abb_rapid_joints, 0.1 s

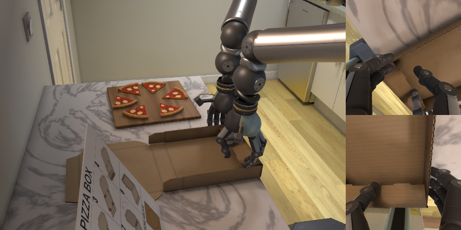R joints 95 18 -113 88 -65 7 -114, 550 -66 47, 0 7 -100, 8 -99 -7, 93, tips 0 -56 145, 23 53 147, 0 54 147, -23 54 147. L joints 99 21 -113 89 -69 9 -52, 560 99 81, 0 -2 -100, 86 -51 1, 37, tips 0 29 145, 23 -26 147, 0 -26 147, -23 -45 147. Torso joints 782. Base. Camera 873 828 667, -15 -85 -51, -99 17 1
T_ROB_R: MoveAbsJ [95.2,18.1,-112.7,88.2,-65.3,6.5,-113.9], vmax, fine, tool0;
T_ROB_R: g_MoveTo 92.6;
T_ROB_R: Set_thumb [0.0,-56.3,144.6];
T_ROB_R: Set_index [23.0,53.4,146.9];
T_ROB_R: Set_middle [0.0,54.0,146.7];
T_ROB_R: Set_ring [-23.0,54.1,146.6];
T_ROB_L: MoveAbsJ [99.3,20.5,-112.7,89.0,-69.5,9.3,-52.4], vmax, fine, tool0;
T_ROB_L: g_MoveTo 37.0;
T_ROB_L: Set_thumb [0.0,28.5,144.9];
T_ROB_L: Set_index [23.0,-25.8,146.6];
T_ROB_L: Set_middle [0.0,-26.2,146.6];
T_ROB_L: Set_ring [-23.0,-44.6,146.6];
Set_torso [782.1];
Set_base [0.0,0.0,0.0];

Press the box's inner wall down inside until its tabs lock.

T_ROB_R: MoveAbsJ [95.1,17.7,-113.0,88.1,-65.5,6.4,-114.0], vmax, fine, tool0;
T_ROB_R: g_MoveTo 77.7;
T_ROB_R: Set_thumb [0.0,-53.1,145.1];
T_ROB_R: Set_index [23.0,48.5,147.2];
T_ROB_R: Set_middle [0.0,53.2,146.2];
T_ROB_R: Set_ring [-23.0,53.7,146.3];
T_ROB_L: MoveAbsJ [98.4,21.6,-110.3,94.2,-69.9,7.3,-36.7], vmax, fine, tool0;
T_ROB_L: g_MoveTo 31.7;
T_ROB_L: Set_thumb [0.0,23.3,143.9];
T_ROB_L: Set_index [23.0,-22.2,146.1];
T_ROB_L: Set_middle [0.0,-22.5,146.1];
T_ROB_L: Set_ring [-23.0,-40.6,146.6];
Set_base [0.1,0.0,0.0];
